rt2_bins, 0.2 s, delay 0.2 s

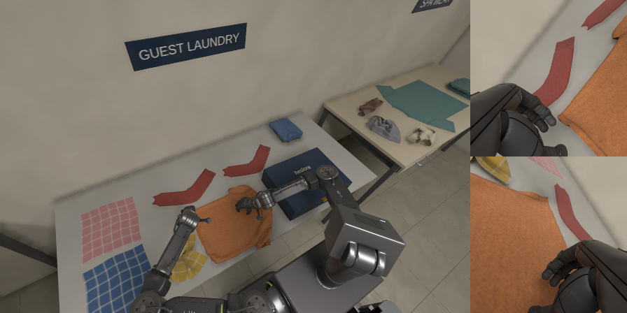R 473 -10 60, 0 -1 -100, 76 65 0, 33, tips 13 17 105, 18 62 105, 3 62 105, -10 62 102, -23 64 92. L 525 242 139, -5 2 -100, -97 25 5, 24, tips 13 -22 104, 17 -58 105, 3 -59 105, -11 -62 102, -23 -63 92. Base. Camera 86 314 1116, 54 -34 -77, -49 -87 5

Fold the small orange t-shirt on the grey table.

0 148 116 131 128 130 106 149 128 128 128 128 128 128 128 128 128 128 128 128 128 128 128 140 123 118 128 125 137 159 128 128 128 128 128 128 128 128 128 128 128 128 128 128 128 128 128 128
